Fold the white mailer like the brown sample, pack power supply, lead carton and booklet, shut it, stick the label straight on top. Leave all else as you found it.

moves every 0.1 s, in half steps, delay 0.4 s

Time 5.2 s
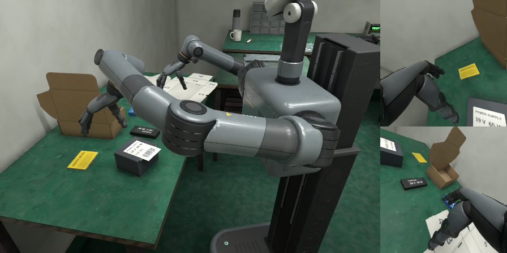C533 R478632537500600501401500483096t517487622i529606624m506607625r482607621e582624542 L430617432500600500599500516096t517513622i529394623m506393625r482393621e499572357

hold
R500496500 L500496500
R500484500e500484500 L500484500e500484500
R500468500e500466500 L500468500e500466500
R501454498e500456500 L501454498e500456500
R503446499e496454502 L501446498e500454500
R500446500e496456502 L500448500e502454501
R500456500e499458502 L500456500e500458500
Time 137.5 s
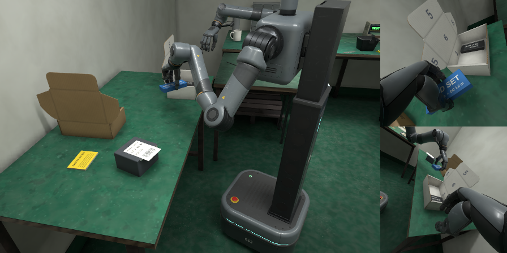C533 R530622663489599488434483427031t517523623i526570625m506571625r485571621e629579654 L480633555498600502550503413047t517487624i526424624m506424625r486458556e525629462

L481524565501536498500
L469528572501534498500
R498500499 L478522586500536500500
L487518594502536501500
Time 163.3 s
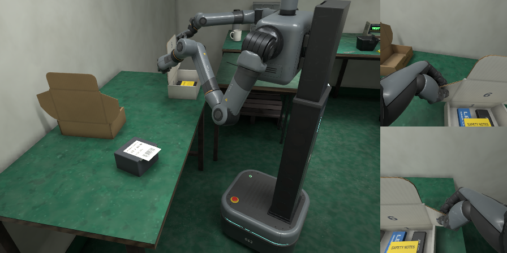C533 R484621649483584448415513551000t516537623i524551624m506554624r487554622e604575653 L470621574498573568598489514000t516461623i524447624m506444624r487459558e536640486

R512506475496534502500i499493497r500499500 L521504524506468501500e488494525
R510506476494532503500 L519506523506468501500e484494528
R510508476494532503500 L518506524505468503500m500504499r500499500e492494534
R508510475495532504500 L517508526505470503500e504496541
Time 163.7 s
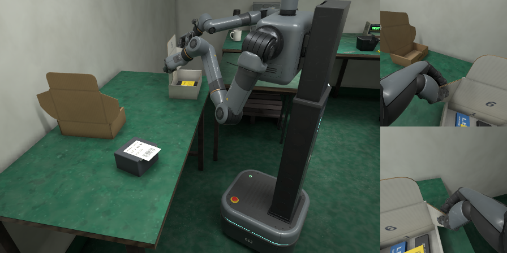C533 R487621646466583455432511573000t517538623i524554624m506553624r487552621e612575655 L474621575477572566591492541000t516461623i524446625m506445624r487458557e538641490

R509510473494530506500 L519510527507472504500e511498541
R508512470492528509500t500510497i499492497r500499500 L519510527508474509500
R508514470494524515500 L518514529509478512500
R512520472496518519500e515534495 L519518527509484517500
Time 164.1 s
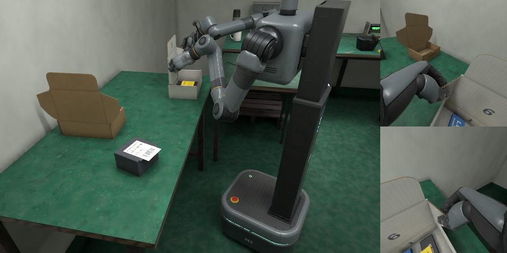C533 R490621642453580463452512587000t518538623i524555625m506553624r487551621e614579654 L478621578460568561578491562000t517462623i524445625m506447623r486457556e536640495

R514524476499512525500t498509497i499489496r500499500e523536492 L523522525509490524500e521508500
R518530478501504531500e537546489 L526530520509496528500
R522536483503498534500e550564481 L527534513507502532500
R521540487507494536500e560584468 L525538508505508535500
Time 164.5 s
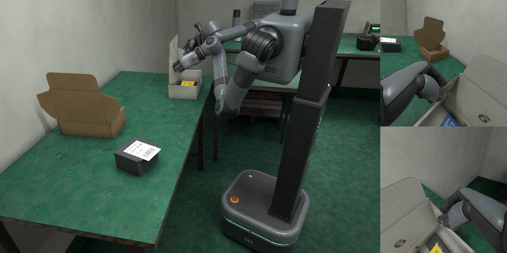C533 R492622638439574473472512595001t519538623i524558625m506554624r487550621e615584653 L482622581443561554563491577001t518462623i524444625m506446624r486457556e539639502

R519542488509490536500e562596453 L522542506501512538500
R516540493512488535500e562598441 L516542500498514536500e501502447
R513540498516486532500t497508497r500499500e558592432 L513540498494516534500e509502449
R509532501519484523500e543572437 L506532497490516524500e500500456
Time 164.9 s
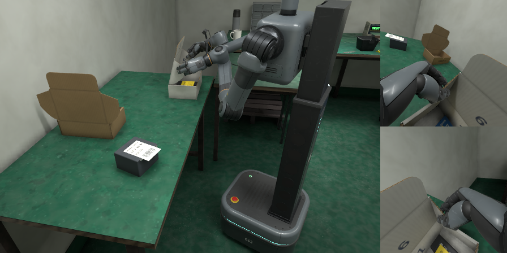C533 R497625636422560480477504597002t519538623i525559625m506555624r487549621e623594651 L487625582427545551557500582002t519462623i524442626m506445625r486457556e542641499

R503522502518486513500e528552452 L501522498488514516500
R497514501511492504500e512530472 L497516498491510508500
R495510497
hold
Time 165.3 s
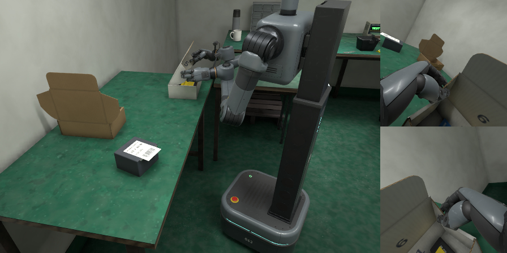C533 R501631636411540480473488596002t519538623i525559625m506554624r487549621e637613640 L492631581420524556560517578001t519461623i524442626m506445625r486457556e543642489

hold
Rt498504499i499494498m500499500 Lt497487496i499511497
Rt500501500i500499500m500500501e499510490
Rt500499500i500501500m500501500r500501500
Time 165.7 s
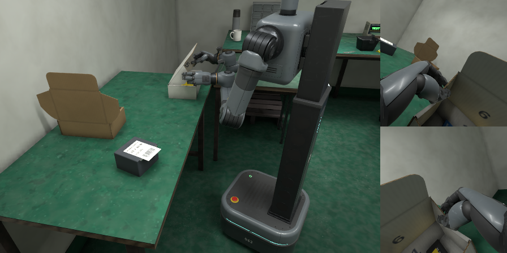C533 R503633637409537479470478593001t518539623i525559625m506554624r487548621e640619633 L493633580421520558561526575002t521463624i524442626m506446624r486457556e541642485

Rt500499500i500501500m500502500r500502500
Rt499498499i500501499m500503499r500503500
Rt499497500i500501500m500503500r500504500
Rt499493500i500504499m500508500r499510500
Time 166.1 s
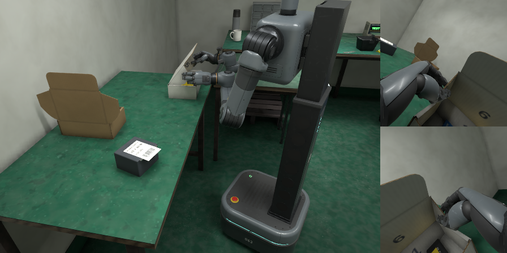C533 R503633636409536478469478593003t519538623i525560626m506554625r487548621e641620633 L493633580421520558561526575003t520464624i524443626m506447624r486457556e542642485

R496504502i500503499 L494508503
Rt499496500r499509500
Rr499506501
R495500504t499495500i500504499m500506500r499509501 L494508503498506499500t496486495m500502498
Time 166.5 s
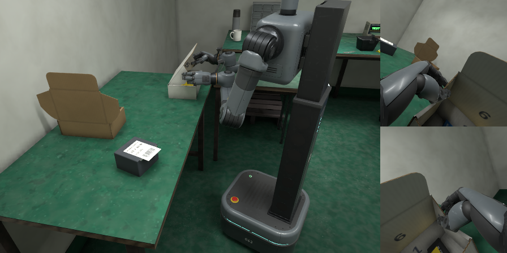C533 R502634636410537478468478592009t518535623i525563626m506557624r487552620e641620632 L493633580421520558561526575003t520464624i524443626m506447624r486457556e542642485

R496498502t500489500i501510499m500511500r499511500e500508493
R510494503503498499500t500486500i501515499m500514500r499510500e515510486
R531492506504496500500i501509500r499510500e539504481
R549488519510490499500i500503501e555494481 L496508502
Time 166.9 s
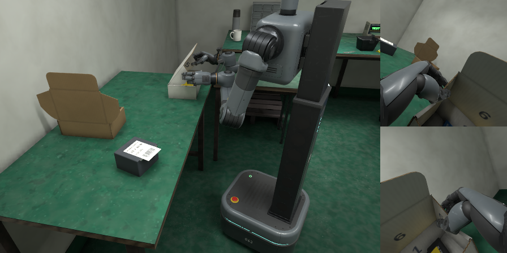C533 R502634636410537478468478592020t517529623i525567624m506565624r486564621e640620632 L493633580421519558561526575003t520464624i524443626m506447624r486457556e542642485

R555482537518480497500i500499501e563486483
R545466549521476491500e552454514
R527442553523478484500e529398565
R498424543524482479500
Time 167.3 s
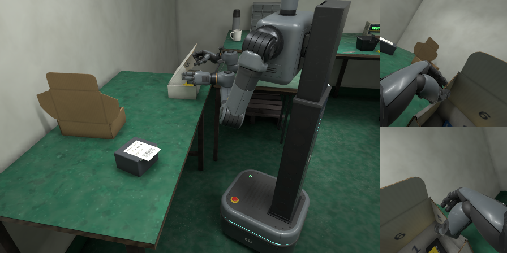C533 R507632636410538476466476591046t517516623i527580624m506578624r485576621e644622630 L492633580421519558561525575002t520463624i524443626m506447623r486457556e542642485

R474418529522484478500 Li499511496m500502500
R458422517522484478500
R449432505522486478500e440376548
R443438495521488480500e434406534
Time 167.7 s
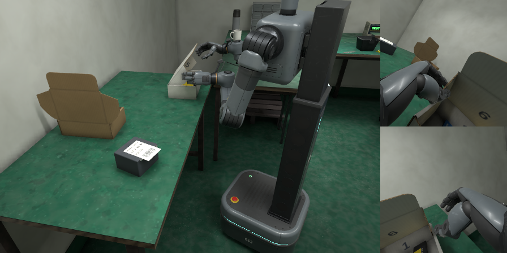C533 R515621647420552469447465577047t517515623i526579625m506579624r485578621e654602640 L493633580421519558561525575002t520463624i524443626m506447623r486457556e541642485

R439444474522486478500e432428525
R440452451523486476500
R450468427523484476500
R462484413525482477500
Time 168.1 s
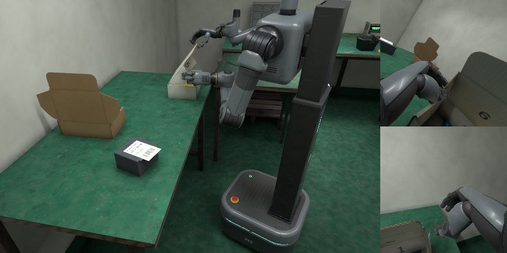C533 R506608648432567470435463566047t517515623i526579625m506579624r485578621e645579650 L492633580421519558561525575002t520463624i524443626m506447624r486457556e542641485

R473494408525482477500
R478502406523484476500 L496506502
R479506405523484476500 L495506501
R481506406525484477500e417476491
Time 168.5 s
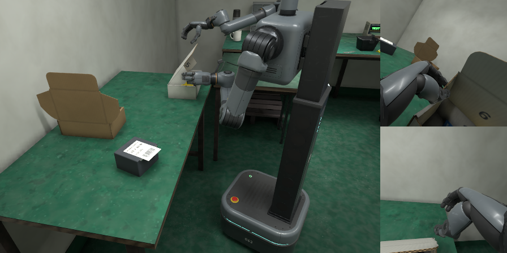C533 R496600637447581476422465553047t517515623i526579625m506579624r485578621e630566654 L492633580421519558561525575002t519463624i524443626m506447624r486457556e541642485

R481506406525484477500e411474485
R481504406523484476500
R481506406523482476500
R485508418521484480500
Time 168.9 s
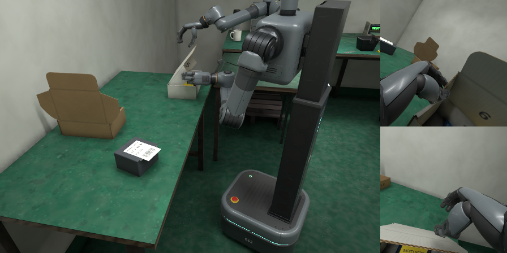C533 R492601617465593486411472537047t517515623i526579625m506579624r485578621e615563655 L492633580421519558561525575002t519463624i524443626m506447624r486457556e541642485

R492504454511492488500
Lm500501500
L498506503
R500500504
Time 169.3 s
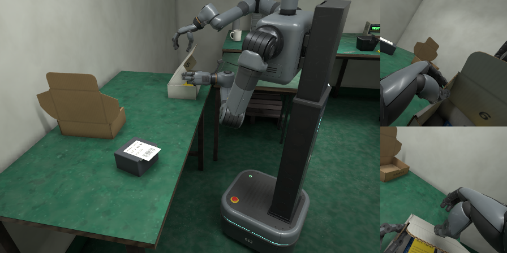C533 R488603595484599501403484519047t517515623i526579625m506579624r485578621e591557649 L492633580421519558561525575002t519463624i524443626m506447624r486457556e541641485

hold
hold
R515510502
R540524503500502500500
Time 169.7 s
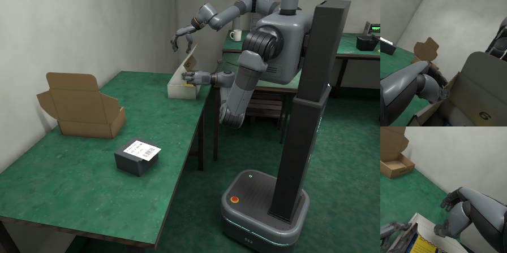C533 R488603594486599502403486518047t517515623i526579625m506579624r485578621e589556648 L492633580421519558561525575002t519463623i524443626m506447624r486457556e541641485

R546532501
R535532500e519506507
R524534498501500498500t499496501
R518538497t498493501
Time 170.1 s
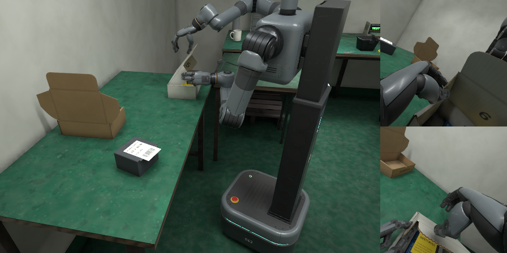C533 R491604594486599502403486519047t517515623i526579625m506579624r485578621e590557648 L492633580421519558562525575002t519463624i524443626m506447624r486457556e541641485

R513542501t497491501
R509544501t497490501 Lt500485495m500499500
R504542500t497489501
R499540502t497489501 Lm500504497
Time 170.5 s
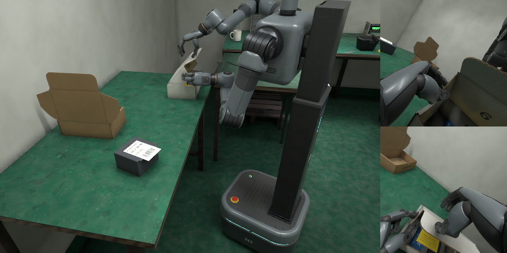C533 R497610593485599503403485519041t518521623i526579625m506579624r485578621e595559650 L492634580421520558562526574002t517464624i524443625m506447624r486457556e541642485

R495538501t498491501
R490534501 Lt501487496i499509497m500503498
R492528502t501501500i500499500r500498500 Lt500494498i500504499m500501500
R497522501t502510499i500496500m500498500r500495500 Lt499500500i500499500m500499501
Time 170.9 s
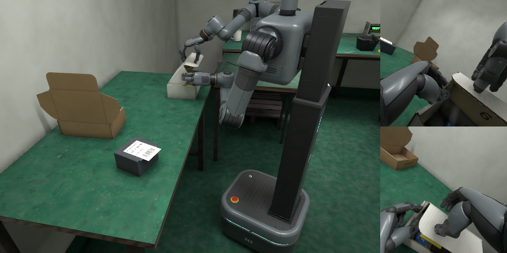C533 R499617593486599503403486519047t516515623i526579625m506579624r485578621e595563651 L492634580421520559562526574002t517464624i524443625m506447624r486457556e541642485

R500518500t502511499r500498500 L499496502t500501500m500498501
R499518502 L499496502t500501500i500498500m500497500
R496516502r500499500 L512496491497504498500t501501500i500499500m500497500
R495512501 L531496479494506499500t500503500i500497500m500495500
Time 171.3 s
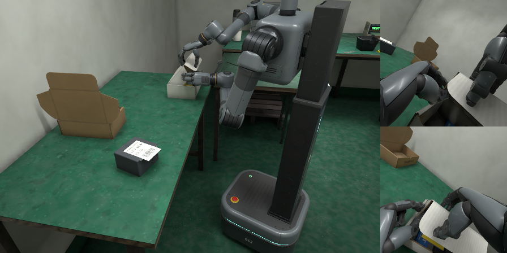C533 R497622593486599503403485519054t515509624i527579625m506580624r485578621e593566650 L492634580421520559562526574003t517465624i524443626m506448623r486457556e541642485

R494510503t501509500i500497500m500499500 L541494461487514502500t500509500i501490499m500489501r500502504
R494510503r500499500 L542488443482522503500t499513499i501488499m500486501r500503506
R492510502t501507500i500499500 L519480428477524503500i501491499r500502507
R490510501t501504500i500501500m500501500r500502500 L482474423473522503500t500499500i500501500m500499500r500501506e463442384
